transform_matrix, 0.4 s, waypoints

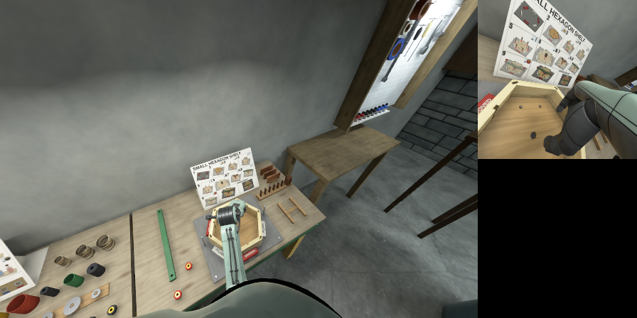R 473 249 132, 1 -9 -100, 97 26 -2, 38, tips 20 18 149, 20 98 150, 8 53 90, -13 49 80. Base. Head 28 42. Camera 104 39 938, 66 34 -67, 46 -89 0
matrix: -0.261 0.965 0.009 0.473 0.961 0.261 -0.091 0.249 -0.090 -0.015 -0.996 0.132; gripper: 0.038; thumb: 0.020 0.018 0.149; index: 0.020 0.098 0.150; middle: 0.008 0.053 0.090; ring: -0.013 0.049 0.080
base: 0.000 0.000 0.000
head: 0.482 0.733

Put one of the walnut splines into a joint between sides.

matrix: -0.483 0.875 0.042 0.571 0.865 0.484 -0.134 0.233 -0.138 -0.028 -0.990 0.142; gripper: 0.019; thumb: 0.020 0.028 0.148; index: 0.020 0.083 0.150; middle: 0.008 0.053 0.089; ring: -0.013 0.049 0.079
